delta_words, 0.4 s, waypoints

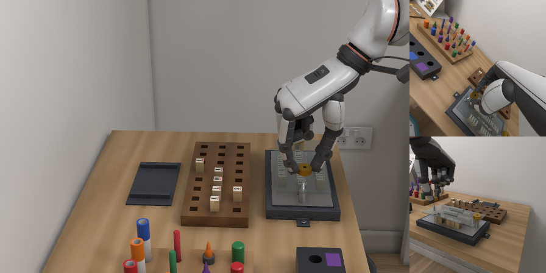R 171 536 969, -3 100 2, -98 -2 -18, 10, tips 21 44 177, 22 86 178, 10 64 89, -14 61 79, -31 59 72. Base. Camera 642, -1 44 90, 100 2 0

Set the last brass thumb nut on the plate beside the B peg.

R right 2 down 11 near 1 tipnear 1 tipright 1 close 10t504527491i504476491m500500500r500500500l501500501 B500500500
